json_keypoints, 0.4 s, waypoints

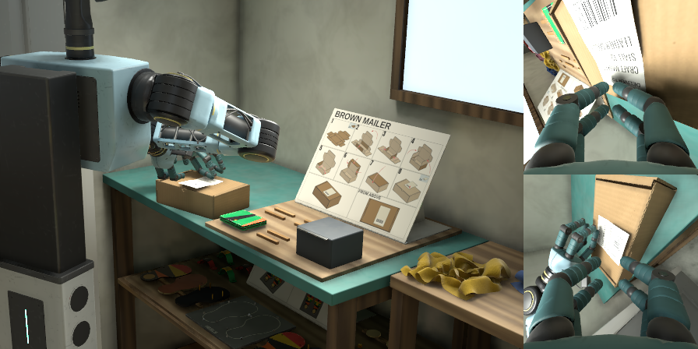R 422 5 989, 78 11 -62, -61 -8 -79, 24, tips 18 -20 131, 19 20 131, -19 19 131, -19 -20 131. L 579 -23 945, 2 -75 -67, 45 60 -66, 4, tips 19 10 130, 19 -10 131, -19 -10 131, -19 10 131. Base. Camera -1216 -1153 1561, 84 46 -28, 48 -88 2
{"right": {"points": [328.4, -8.4, 1063.0, 435.5, 6.6, 1006.5, 408.4, 3.0, 971.6], "thumb": [18.4, -20.4, 131.5], "index": [18.6, 20.1, 131.3], "middle": [-18.6, 19.4, 130.6], "ring": [-18.6, -19.8, 131.3]}, "left": {"points": [575.8, 66.6, 1025.2, 583.9, -15.7, 937.4, 573.2, -30.1, 953.1], "thumb": [18.8, 10.0, 130.4], "index": [18.6, -10.1, 131.3], "middle": [-18.6, -10.1, 130.9], "ring": [-18.6, 10.4, 130.9]}, "base": [0.0, 0.0, 0.000]}

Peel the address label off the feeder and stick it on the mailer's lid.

{"right": {"points": [365.0, 0.1, 1082.4, 459.7, 2.4, 1005.4, 426.1, 2.8, 976.8], "thumb": [18.4, -20.6, 131.0], "index": [18.6, 20.5, 131.7], "middle": [-18.6, 19.8, 130.7], "ring": [-18.6, -20.0, 130.9]}, "left": {"points": [571.6, 119.5, 1064.4, 583.2, 43.0, 970.2, 563.5, 17.2, 998.6], "thumb": [18.9, 26.9, 134.9], "index": [18.6, -9.4, 130.8], "middle": [-18.6, -10.6, 131.0], "ring": [-18.6, 10.7, 131.0]}, "base": [0.1, 0.0, 0.001]}
